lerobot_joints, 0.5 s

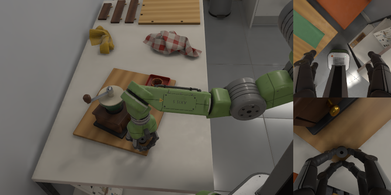R joints 36 -20 72 52 132 131 -71, 409 -433 27, 0 0 -100, -98 21 0, 22, tips 19 -19 146, 18 18 146, -18 5 145, -18 -5 146. L joints -30 10 76 23 126 140 -113, 512 -57 146, 0 0 -100, 0 -100 0, 126, tips 18 74 147, 18 -74 147, -18 -74 147, -18 74 147. Torso joints 750. Base. Camera 644 -6 832, -35 -56 -76, -80 59 -7
{"right_j1.pos": 35.6, "right_j2.pos": -19.9, "right_j3.pos": 71.6, "right_j4.pos": 52.2, "right_j5.pos": 132.4, "right_j6.pos": 130.7, "right_j7.pos": -70.9, "right_grip.pos": 17, "right_thumb_x.pos": 18.8, "right_thumb_y.pos": -19.3, "right_thumb_z.pos": 146.1, "right_index_x.pos": 18.4, "right_index_y.pos": 18.4, "right_index_z.pos": 146.1, "right_middle_x.pos": -18.4, "right_middle_y.pos": 5.1, "right_middle_z.pos": 145.5, "right_ring_x.pos": -18.4, "right_ring_y.pos": -5.2, "right_ring_z.pos": 145.8, "left_j1.pos": -30.5, "left_j2.pos": 9.7, "left_j3.pos": 76.4, "left_j4.pos": 22.8, "left_j5.pos": 126.3, "left_j6.pos": 139.7, "left_j7.pos": -113.1, "left_grip.pos": 100, "left_thumb_x.pos": 18.4, "left_thumb_y.pos": 74.0, "left_thumb_z.pos": 146.6, "left_index_x.pos": 18.4, "left_index_y.pos": -74.1, "left_index_z.pos": 146.5, "left_middle_x.pos": -18.4, "left_middle_y.pos": -74.1, "left_middle_z.pos": 146.5, "left_ring_x.pos": -18.4, "left_ring_y.pos": 74.1, "left_ring_z.pos": 146.5, "t1.pos": 749.7, "forward.pos": 0.0, "left.pos": 0.0, "turn_left.pos": 0.0}

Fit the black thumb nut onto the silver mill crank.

{"right_j1.pos": 36.1, "right_j2.pos": -20.8, "right_j3.pos": 80.1, "right_j4.pos": 49.1, "right_j5.pos": 126.8, "right_j6.pos": 138.9, "right_j7.pos": -78.5, "right_grip.pos": 6, "right_thumb_x.pos": 18.8, "right_thumb_y.pos": -3.3, "right_thumb_z.pos": 140.3, "right_index_x.pos": 18.4, "right_index_y.pos": -4.6, "right_index_z.pos": 136.5, "right_middle_x.pos": -18.4, "right_middle_y.pos": -15.0, "right_middle_z.pos": 134.3, "right_ring_x.pos": -18.4, "right_ring_y.pos": 15.8, "right_ring_z.pos": 134.4, "left_j1.pos": -30.5, "left_j2.pos": 9.7, "left_j3.pos": 76.4, "left_j4.pos": 22.8, "left_j5.pos": 126.3, "left_j6.pos": 139.7, "left_j7.pos": -113.1, "left_grip.pos": 100, "left_thumb_x.pos": 18.4, "left_thumb_y.pos": 74.0, "left_thumb_z.pos": 146.6, "left_index_x.pos": 18.4, "left_index_y.pos": -74.1, "left_index_z.pos": 146.5, "left_middle_x.pos": -18.4, "left_middle_y.pos": -74.1, "left_middle_z.pos": 146.5, "left_ring_x.pos": -18.4, "left_ring_y.pos": 74.1, "left_ring_z.pos": 146.5, "t1.pos": 749.8, "forward.pos": 0.0, "left.pos": 0.0, "turn_left.pos": 0.0}
